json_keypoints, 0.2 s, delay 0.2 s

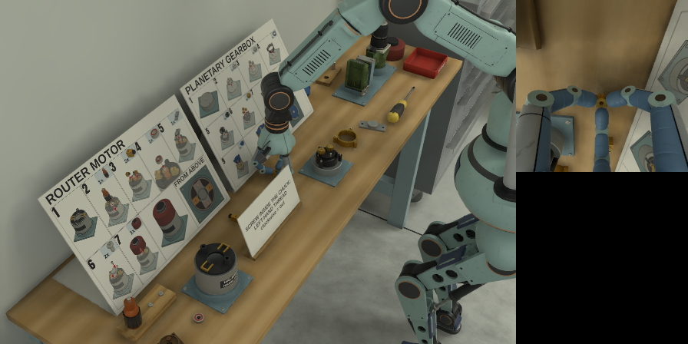R 446 329 15, -1 0 -100, 92 -40 -1, 14, tips 0 -16 132, 13 7 133, -13 7 132. Base. Camera -172 1388 1086, 40 -64 -66, -84 -54 0
{"arm": {"points": [446.8, 329.1, 134.7, 430.3, 336.0, 14.8, 461.7, 322.3, 14.6], "thumb": [0.0, -16.0, 132.4], "index": [12.8, 7.3, 132.9], "middle": [-12.9, 7.2, 132.5]}, "base": [0.0, 0.0, 0.000]}

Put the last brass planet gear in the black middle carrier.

{"arm": {"points": [418.7, 305.2, 197.6, 408.7, 309.5, 77.7, 426.6, 300.7, 77.6], "thumb": [0.0, -12.8, 130.2], "index": [8.0, 4.3, 129.9], "middle": [-7.8, 4.9, 129.5]}, "base": [-0.1, 0.0, 0.000]}
